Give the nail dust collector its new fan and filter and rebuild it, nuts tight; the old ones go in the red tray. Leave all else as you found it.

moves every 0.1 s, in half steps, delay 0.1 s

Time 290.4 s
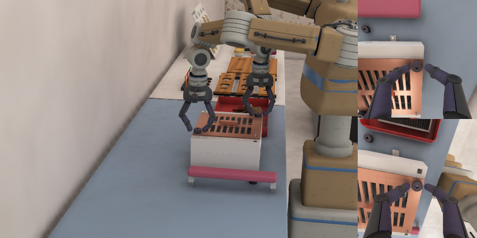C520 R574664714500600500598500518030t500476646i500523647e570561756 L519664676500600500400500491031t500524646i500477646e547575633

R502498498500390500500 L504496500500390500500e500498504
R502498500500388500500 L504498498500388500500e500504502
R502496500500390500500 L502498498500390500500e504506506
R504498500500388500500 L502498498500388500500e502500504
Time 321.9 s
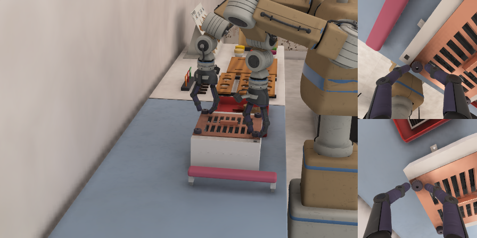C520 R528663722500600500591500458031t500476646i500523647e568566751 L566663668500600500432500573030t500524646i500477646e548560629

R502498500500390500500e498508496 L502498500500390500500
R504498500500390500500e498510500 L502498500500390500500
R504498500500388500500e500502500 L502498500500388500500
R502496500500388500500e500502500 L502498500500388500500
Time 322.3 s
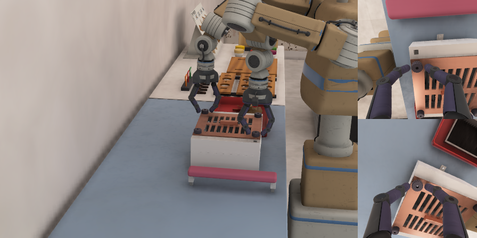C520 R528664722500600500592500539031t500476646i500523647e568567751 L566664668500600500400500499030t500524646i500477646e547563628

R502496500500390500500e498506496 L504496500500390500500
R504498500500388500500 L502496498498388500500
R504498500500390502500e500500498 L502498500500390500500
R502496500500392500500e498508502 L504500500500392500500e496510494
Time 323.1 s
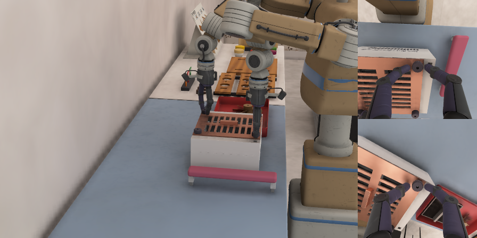C520 R528664722500600500451500587031t500476646i500523647e569565750 L566664668500600500512500401030t500524646i500477646e546568626

R502496500500414500500t500506500i500494500 L502498500500414500500i500504500
R502498500500460500500t500504499i500493498 L502498500500460500500t500496500i500504500
R502498500t500514494i500479491 Lt500496500i500504500
Rt500523489i500467482 Lt500484494i500524490
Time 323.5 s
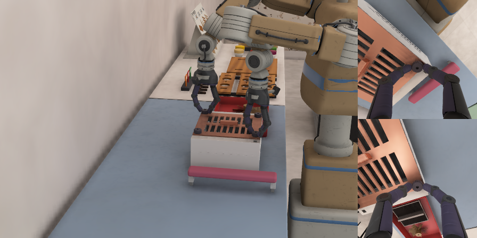C520 R528663722500600500416500554021t500481646i500518647e569563748 L566664667500600500558500418022t500519646i500481647e545570625

Rt500523489i500466482 L502498500500500502500t500470483i500543472
R504496500500500500500t500523489i500466482 Lt500464476i500550461
Rt500525488i500465481 L504496500500500500500t500468480i500545468
R504496500500524500500 L504496500500524500500t500469482i500543471e502490500
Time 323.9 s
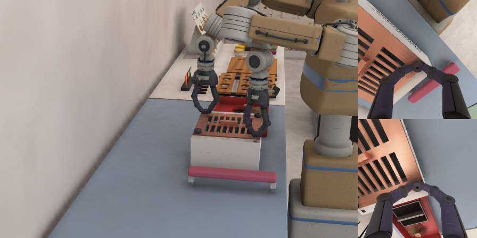C520 R528664722500600500416500554017t500483645i500517646e569563748 L566664667500600500558500418016t500516645i500484645e545570626

R504496500500570500500t500524488 L502496502500570500500t500470484i500543472
R502496500500602500500 L502494502500600500500t500470483i500544471
R502496500500610500500 L502496500500610500500
R504496500500608502500t500522489i500466482 L502496500500610500500e504486502
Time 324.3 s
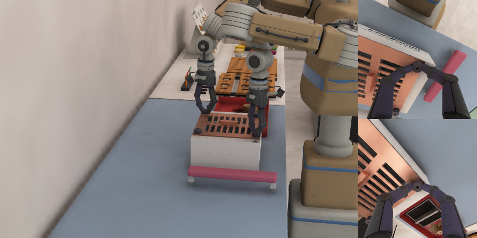C520 R528664722501600500456500590017t500483645i500517646e568567750 L566664667500600500507500400016t500516645i500484645e546568626

R504496500500612502500 L502496500500612500500t500470483i500543472
R504496500500610500500 L504496500500610500500
R504496500500610500500 L504496500500612500500t500471484i500542473
R504496500500612500500 L502496500500614500500e506484506
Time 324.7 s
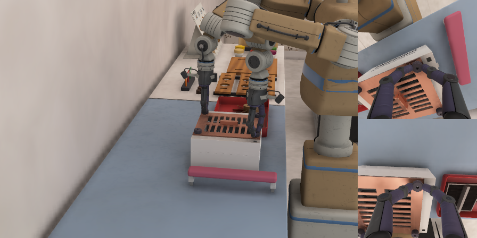C520 R528664722500600500537500593017t500483645i500517646e567572753 L566664668500600500431500428016t500516645i500483645e547565627

R504496500500612500500 L502496500500612502500
R504496500500610500500i500467483e498516498 L504496500500610502500
R504496500500610500500e500502494 L502496500500610500500
R504496500500610500500e500498494 L502496498500610500500
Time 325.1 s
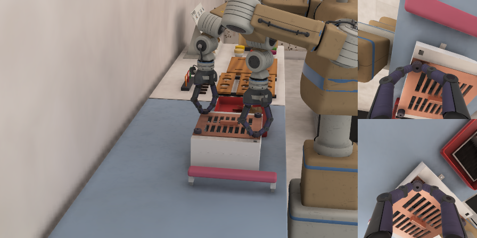C520 R528664722500600500594500534017t500483645i500517646e567574754 L566664668500600500400500505016t500516645i500483646e548562628

R504496500500610500500e500500494 L502496498500608502500
R504496500500610500500e500500494 L502496500500610502500
R504496498500612500500e500502492 L502496498500614500500
R504496498500610500500 L502496498500610500500
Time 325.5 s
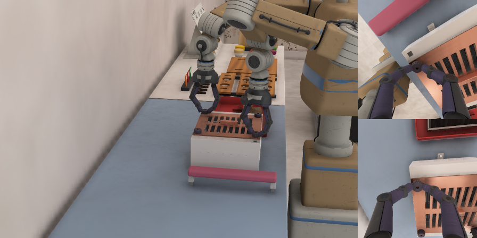C520 R528664722500600500588500453017t500483645i500517646e567574754 L566664668500600500436500577016t500516645i500483646e549560629

R504496498500612500500e500508494 L502496500500612500500
R502496498500610500500t500521490i500468484e500500490 L502496498500610500500
R502496498500612500500e500494490 L502496498502612500500
R502496500500610500500 L500496500502610500500
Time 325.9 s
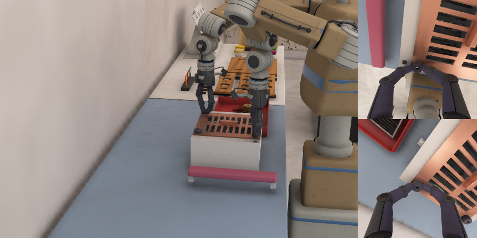C520 R528664722500600500524500403017t500483645i500517646e567574753 L566664668500600500514500599016t500516645i500483646e550557631

R504496500500612500500i500469484e500504496 L500496500500612502500e508484506
R502496500500610500500e500496494 L500496500500610502500
R502496500500610500500e500496494 L502496500500608500500
R502496500500614500500 L500496500500612500500
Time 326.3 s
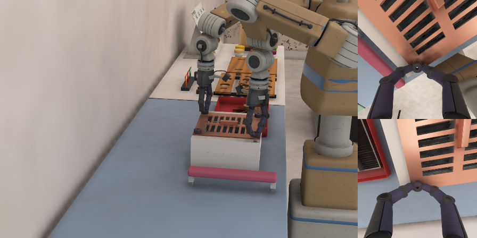C520 R528664722500600500445500417017t500483645i500517646e567574753 L566664667500600500583500556016t500516645i500483646e552554633

R502496500500612500500e500504496 L500496500500612500500
R502496500500598500500t500511496i500484494 L502496500500600500500t500484494i500524490
R502496500502576500500t500501500i500499500e498500494 L502496500500576500500t500499500i500501500
R502496500500536500500t500498500i500502500 Lt500502500i500498500
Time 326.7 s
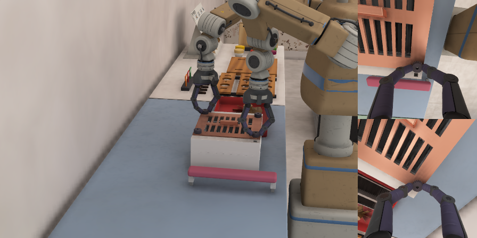C520 R528664722500600500402500479018t500483646i500517646e567575753 L566664667500600500598500483017t500517645i500483646e553552634

R504496500500484502500t500496500i500504500 L502496500502486500500t500504500i500496500
R504498500500442500500t500496499i500504499 L502498500500442500500
R504498500500410500500i500503500 L502498500500408500500e494508496
R504496498500394500500t500499500i500503500 L502498500500392500500i500498500
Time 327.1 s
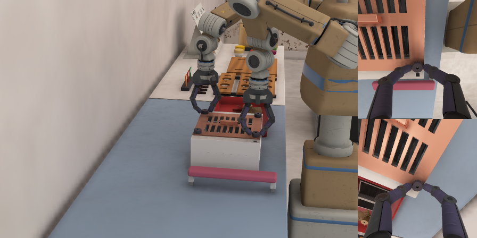C520 R528664722500600500413500451027t500478645i500521646e567572753 L566664668500600500599500513025t500521645i500479646e553553633

R504496500500390500500t500499500 L502498498500390500500t500501500i500498500
R502498500500388500500 L502498498500390500500t500502500
R502498500500390500500 L502496500500392500500e494510494
R504496500500390500500 L502498500500388500500i500499500
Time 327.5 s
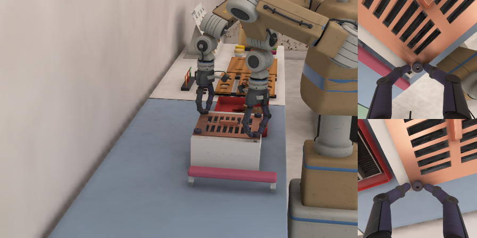C520 R528664722500600500468500405030t500477645i500523646e568568751 L566664667500600500566500575028t500522645i500478646e551556631

R504496500500390500500e500498494 L504498500500388500500t500501501
R502498500500392500500 L504498500500392502500
R504498500500390500500e498506496 L502498500500390500500
R504496500500388500500 L502496498500388500500
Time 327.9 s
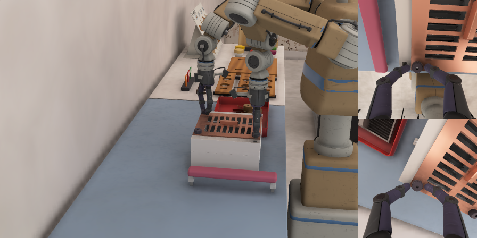C520 R528664722500600500549500413030t500477645i500523646e568567750 L566664668500600500488500599030t500524646i500477646e549559630

R502498500500390500500e500506500 L502498498500390500500e496510496
R504498500500388500500 L504498500500390500500
R504498500500390500500e500502500 L502496500500390500500
R502496500500390500500e498508498 L502498500500390500500
